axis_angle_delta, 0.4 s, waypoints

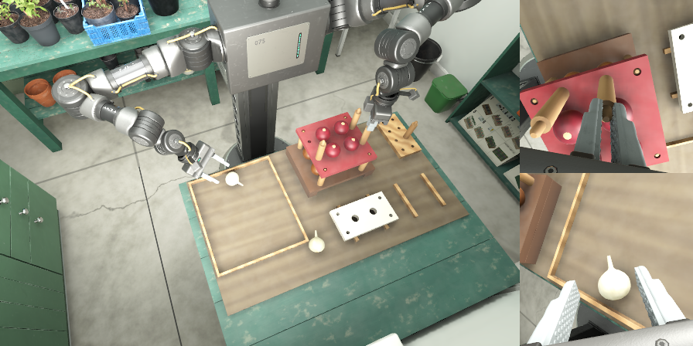R 383 -305 135, 29 58 -76, 54 -76 -37, 58. L 461 192 261, 1 1 -100, 87 -49 1, 10. Base. Camera 910 -359 1068, -45 17 -88, 36 93 0

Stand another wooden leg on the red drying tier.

right position: 0.2 0.1 0.0; rotation: -0.32 0.94 0.09 0.1
left position: 0.1 0.1 -1.4; rotation: -0.43 0.90 0.00 0.5; gripper: 0.0
base: 0.0 0.0 0.0
